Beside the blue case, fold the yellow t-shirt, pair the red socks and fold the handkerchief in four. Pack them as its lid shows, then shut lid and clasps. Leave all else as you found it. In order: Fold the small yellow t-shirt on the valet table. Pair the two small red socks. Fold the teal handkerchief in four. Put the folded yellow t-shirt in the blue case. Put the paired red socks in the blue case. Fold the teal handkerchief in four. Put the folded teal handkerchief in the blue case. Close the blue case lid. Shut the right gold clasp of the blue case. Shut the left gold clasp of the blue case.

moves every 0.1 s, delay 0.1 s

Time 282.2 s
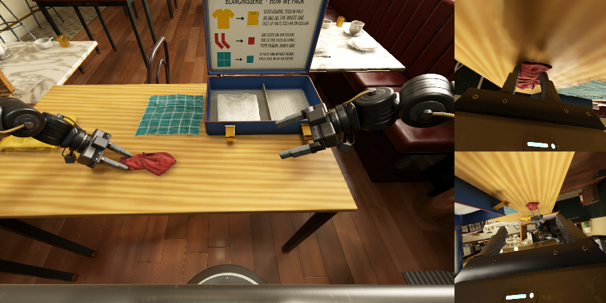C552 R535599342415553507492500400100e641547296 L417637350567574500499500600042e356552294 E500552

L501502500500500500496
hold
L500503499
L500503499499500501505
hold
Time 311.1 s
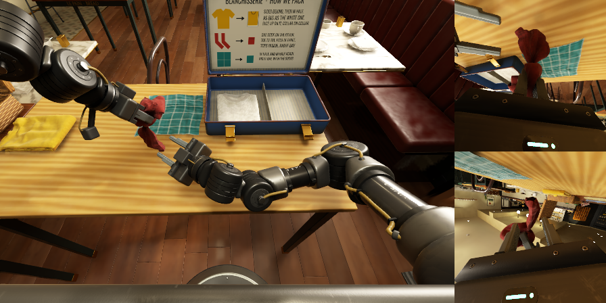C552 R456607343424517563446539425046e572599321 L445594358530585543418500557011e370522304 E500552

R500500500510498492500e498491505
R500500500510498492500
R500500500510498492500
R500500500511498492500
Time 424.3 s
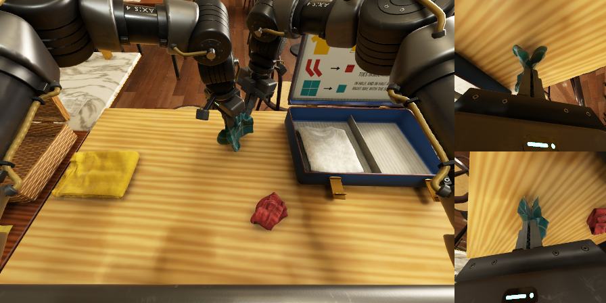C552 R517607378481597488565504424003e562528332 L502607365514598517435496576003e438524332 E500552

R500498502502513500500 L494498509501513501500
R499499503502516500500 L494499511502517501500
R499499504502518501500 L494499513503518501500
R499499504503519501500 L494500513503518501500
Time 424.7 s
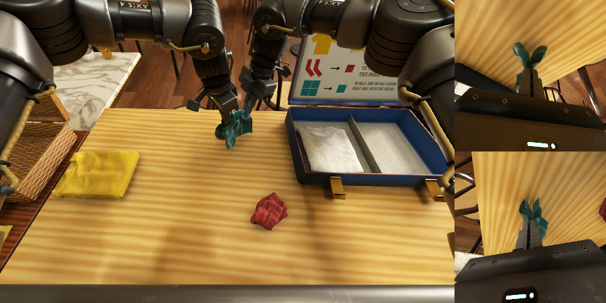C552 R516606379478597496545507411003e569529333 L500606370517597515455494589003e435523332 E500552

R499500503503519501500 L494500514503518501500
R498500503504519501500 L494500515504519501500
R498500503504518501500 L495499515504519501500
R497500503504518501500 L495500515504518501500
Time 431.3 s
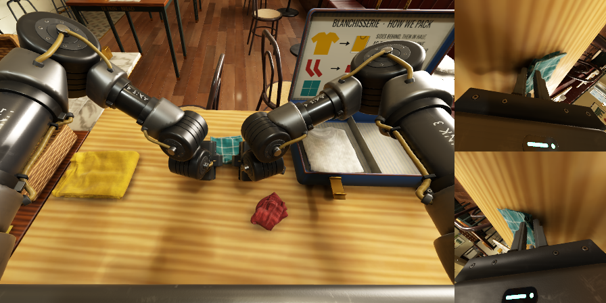C552 R511635350481579558497558419020e572550335 L492635351524579556503441581020e432539335 E500552

R500500488487500501503 L500500489487500500503
R499500487485500500500 L499501487485500500500
R499501485484500500500 L499501485484500500500
R499500484484500501500 L499500485484500500500
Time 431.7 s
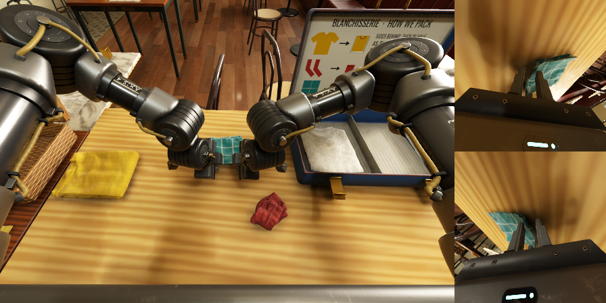C552 R510635346481588543496543410023e576548334 L492635346524588542503456590023e428538335 E500552

R499499484485500501503 L500499485485500501503
R500494487486500501500 L500495486486500501500
R500489490488500500500 L500490489487500500503
R500485495491500500500 L498485495491500500500e494484496
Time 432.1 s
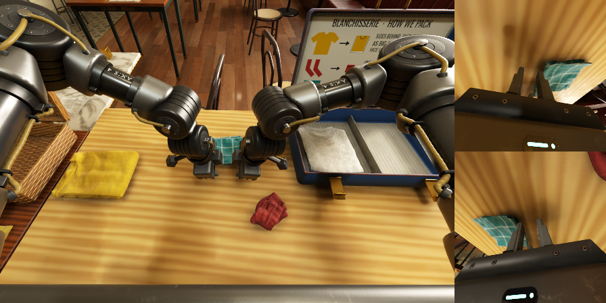C552 R510634340479595524496523403026e580547334 L491634340523595523504476597029e425536334 E500552

R501482500494500499505e504483498 L498481500494500501500e497481496
R503479504496500499500e504480498 L497479504496500502500e496483496
R504478506496500499503 L497478506496500501505e496483495
R504478507496500499500 L497478507496500501500e496481494
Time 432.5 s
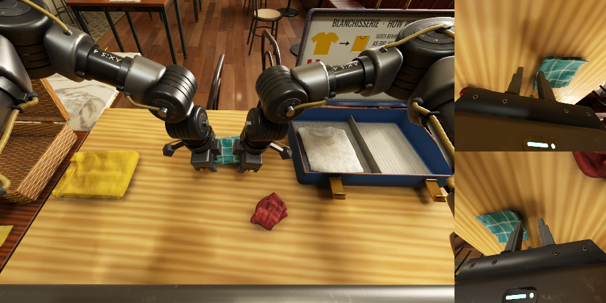C552 R511625340480597515496514401034e582539333 L490625341521597513504486599034e422527332 E500552

R504477508496500499503 L496477509496500502503e497484495
R505476510495500498500 L496475511496500502500e497485495
R506475512495500498503 L495475512496500502504e498483494
R506474515495501498500 L495474515496500502500
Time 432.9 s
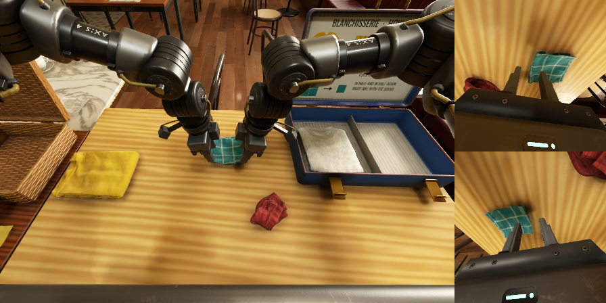C552 R513616344482598509496509400040e583533332 L489616345519598508504491599041e421522331 E500552

R507472517495501498504 L494473518495500503503
R508471520495500497500e497475494 L493471520495500503500
R508473520496500498500e491471493 L493472520495500503500
R505482513497500498500e493478494 L496482513
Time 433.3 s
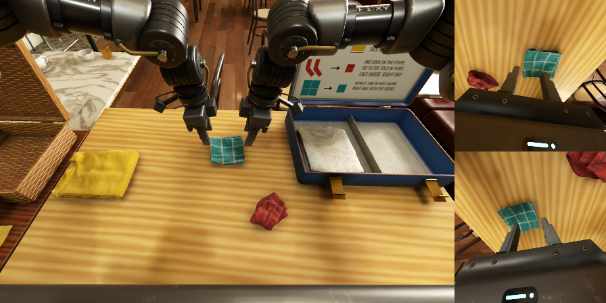C552 R516604351485599502496501400044e583525330 L486604352516599502504498600044e421515328 E500552

R502493505499500499500
hold
R500500500 L500500500
B500500501
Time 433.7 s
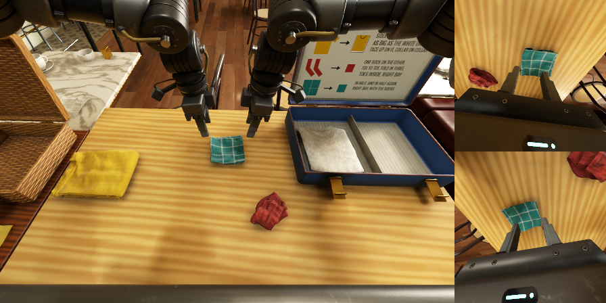C552 R517601354486599500496500400044e581519328 L486601354514599500504500600044e423512327 E500552

B500500507
B500500520
R498500500 L499500500 B500500536
L497500500 B500500549
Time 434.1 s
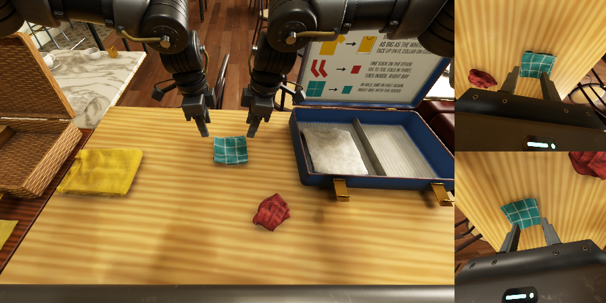C552 R517601353486599501496500400044e582519327 L485601354514599500504499600044e424512328 E500552

B500500560
L498500500500499500500 B500500567
B500500573
L500499499 B500500575
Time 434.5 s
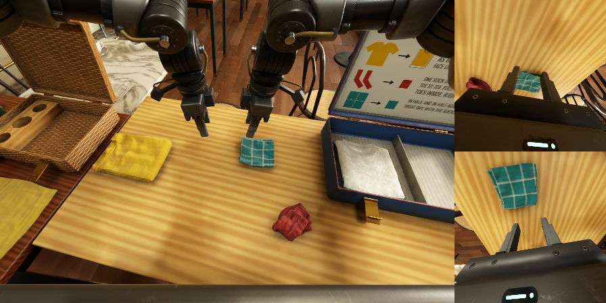C552 R517601353486599501496500400044e584519326 L485601354514599500503500600044e425512329 E500552

R499500500 B500500574
B500500570
B500500564
R501499499 B500500554
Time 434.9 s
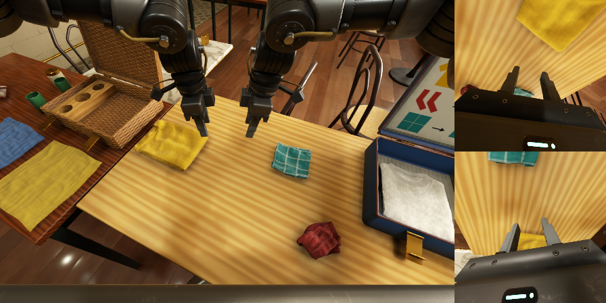C552 R516601354486599500496500400044e583519326 L485601354514599500503500600044e425512329 E500552

B500500541
L502500500 B500500528
R502500500 L502500500 B500500513
R503500500 L503500500500501500500
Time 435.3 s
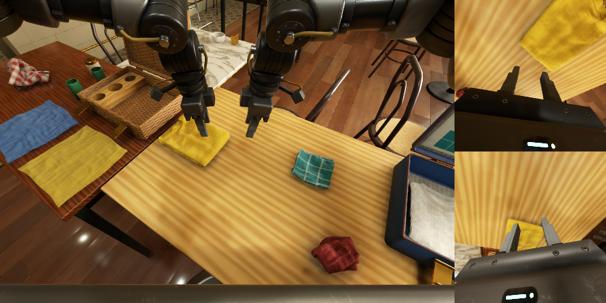C552 R517601353486599501496500400044e582519328 L485601354514599500503499600044e423512327 E500552

hold
hold
hold
hold
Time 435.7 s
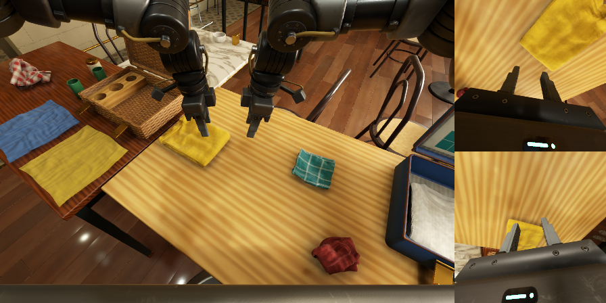C552 R517601353486599501496500400044e581519328 L486601354514599500504500600044e423512327 E500552

R500500497500497498500 L500500507500505500500
R500501494500494496500 L500500515500511501500
R500501492500493496500 L500501519500514501500
R499502492500493496497 L500501519500514501497
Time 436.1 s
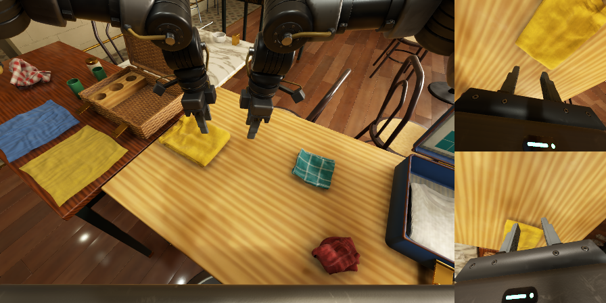C552 R517601352490599500501500400044e580518328 L486601358514599498514500599044e425512327 E500552

R499502492500493496500 L500501518501513501497
R498502493500493495500e487491498 L500501517501513501500
R498502493501493495500e486491498 L500501517501514501500
R498502493501493496500e487493498 L500501516501514501500
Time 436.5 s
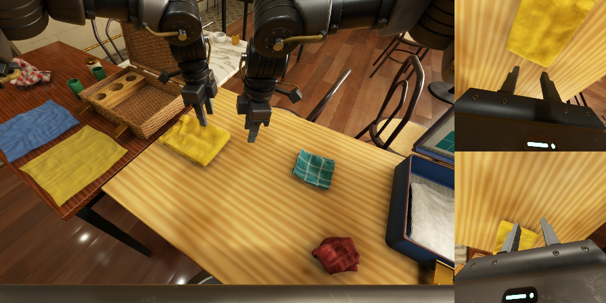C552 R516602349496600499511500401041e575516328 L486601366512599496533500594041e431513328 E500552

R498502494500493497500 L500502515501513501500
R497502494500492497500 L501502514500513501500
R496502494501492496500 L502502513500514501500
R496502494501493496497 L502502513501514501500
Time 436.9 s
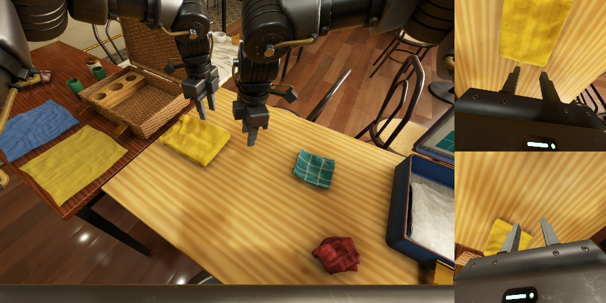C552 R515603346501600500522500402041e571514327 L486602372510599494551500586041e438513328 E500552

R496502494501493497500 L503502511501514501497
R496503494501493498500 L504502510501514501500e517508502
R496503494501493498500 L504502509501514501500e514509502
R495503495501493498500 L504502508501514501500e514509502
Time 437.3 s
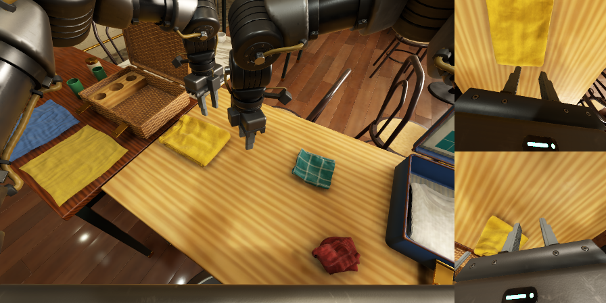C552 R513604344505600502532500405038e566513327 L487603377507600494568500573038e446516329 E500552

R494503495501492498500 L504503507501515501500
R493504494501492498500 L505503506500515500500
R493504494501492498500 L506503506500515500500e516510500
R493504494501492498497 L506503506501516500497e516510500
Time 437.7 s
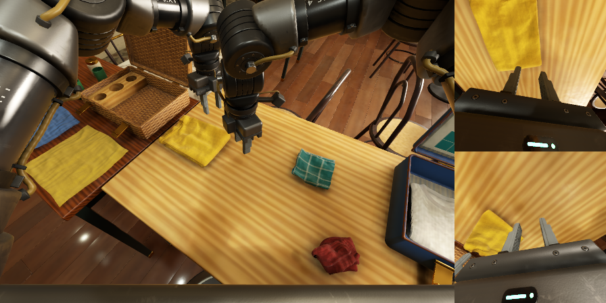C552 R511606342508600504542500409038e562513327 L489604380505600493582500557038e452519329 E500552

R491505495501492498500 L506504506501516501500e515509499
R490505495501492498500 L505504506501516501500
R489505495501491499500 L505504505501516500500
R489505495501491499500 L505504505501517500500
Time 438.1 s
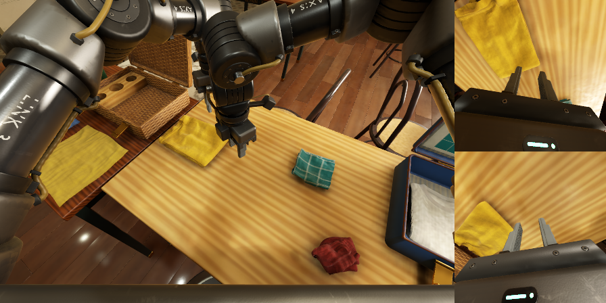C552 R507608340510599506553500415035e556513327 L492606382503600493593500536035e459523329 E500552

R489505496501492499500 L505504505501516500500
R489506497501492498500 L506505505501516500500
R489506497501492498497 L505505504501515500500
R489506497501492499500 L504506503501515500497
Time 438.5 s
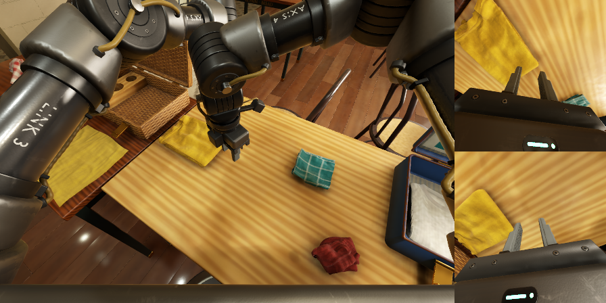C552 R503610338511599509563500422035e550514327 L494608384501600494599500514035e464525328 E500552

R491505499501493499500 L503505503501513500500
R493505500501494499500 L502503502500508500500
R495504500 L501501500500503500500
R497502500
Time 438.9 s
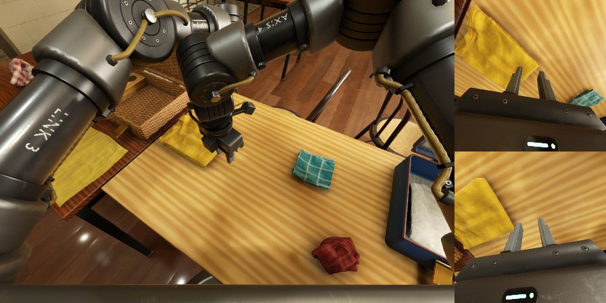C552 R499613338512599511570500428032e545516326 L495610385500600494600500499032e466527327 E500552

hold
hold
hold
R507500493500497500497 L500495499
R513500485501495500500 L500490498500501500500
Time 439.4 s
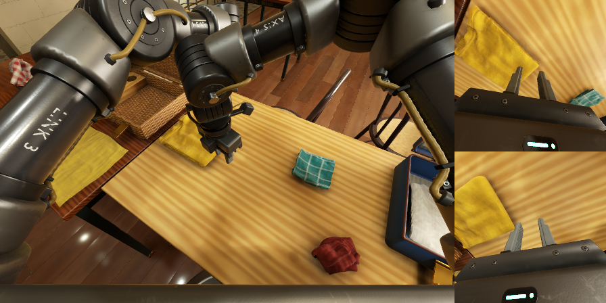C552 R499613338512599511570500428032e545516326 L495610385500600494600500499032e466526327 E500552

R514499482501494500500 L501487495
R511499483501493499500 L501487493500501500500e497491498
R506499487500493499500 L500488492500502500500e496491498
R502499489500492499500 L500489491500502500500e495490498
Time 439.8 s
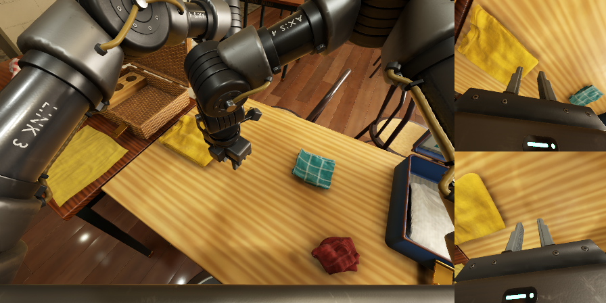C552 R503613332511598514576501435029e548514326 L495605383500600495600500497032e465522327 E500552

R498496491501491499500 L500488488500502500500e492487498
R494491491501489499500 L501487485500503500500e489486498
R491484491501487499500 L501488480500504500500e487484498
R489480491501487500500 L501488477500505500500
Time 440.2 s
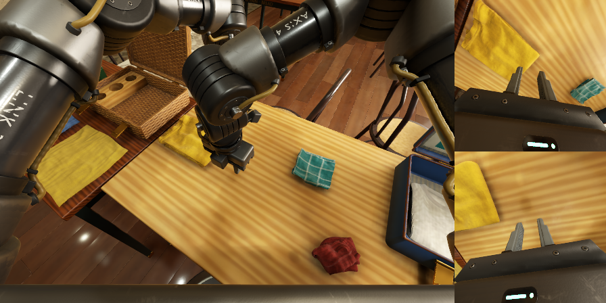C552 R503611327510598516584500445029e548512325 L495600378500600495600500494032e462517326 E500552

R490480491501487500500 L501491477500505500500
R491482492501488499500e495482489 L501493479500504500500
R491485495501489499500 L501497480499503500500
R490489498501490499500 L501499482499503500500
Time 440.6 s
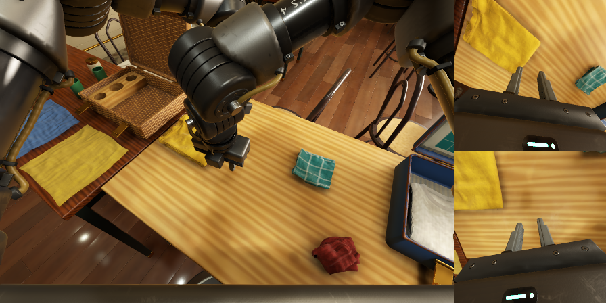C552 R499603324508598519592500462029e546505321 L496596370500600495599500487032e455510325 E500552

R488491502501491500500 L500501484500503500500
R486492506500492500500 L501501486500503500500
R484493509500492500500 L501502487500503500500
R485495509501493500500 L501503488500503500500
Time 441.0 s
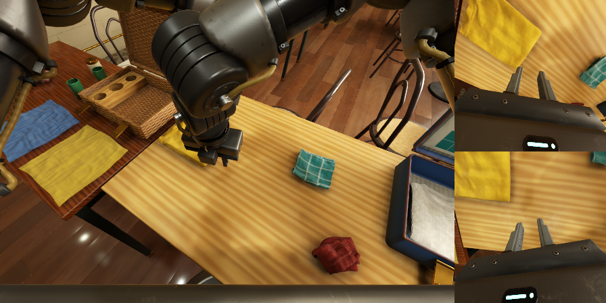C552 R494598325506598521597500474029e543501318 L496596363499600495599500483032e451507324 E500552

R490498506501496500500 L500502492
L500501497
hold
hold
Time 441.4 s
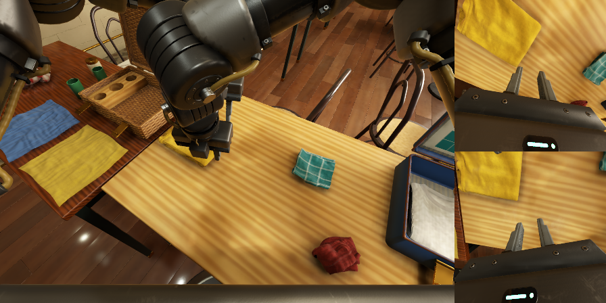C552 R490597327504597522598500481029e541501318 L496597359499600495598500480032e449507324 E500552

B500500501
B499500505
B498500514
B497500525
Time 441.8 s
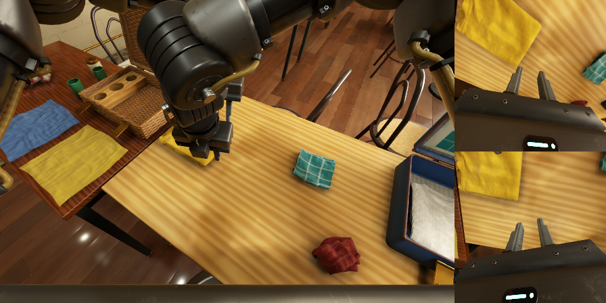C552 R490597327504597522598500480029e541501318 L496597359499600495598500480032e449507324 E500552

B496500535
R498499500 L498499500 B494500544
R498499500500499500500 B493500553
B492500560
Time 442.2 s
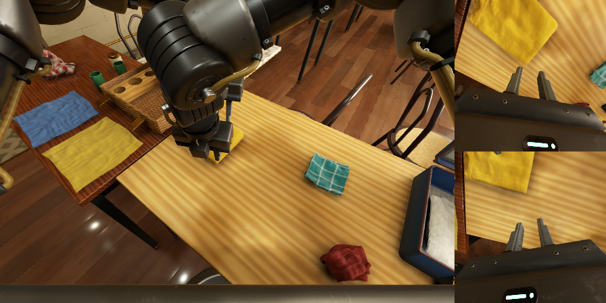C552 R490597327504597522598500480029e541501317 L496597359499600495598500480032e449507324 E500552

L499500499 B491499567
B490499573
R499500499 B489499577
L499499499 B489499579
